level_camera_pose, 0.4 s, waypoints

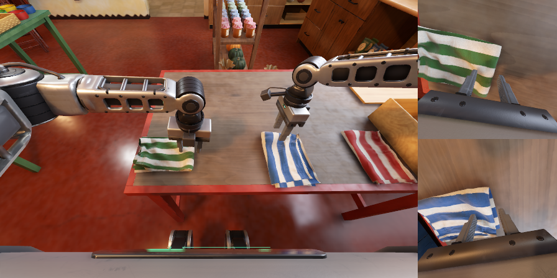R 247 420 335, 0 100 -10, -1 10 100, 49. L -61 419 264, -10 99 0, 99 10 1, 45. Base. Head 0 54. Camera 1255, 0 81 58, 100 0 0
R562605334500600490499510600049 L485605316490599500599510501045 B500500500 E500500

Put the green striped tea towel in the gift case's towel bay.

R562610334500600490499510600049 L485610316489599500599511501045 E500499
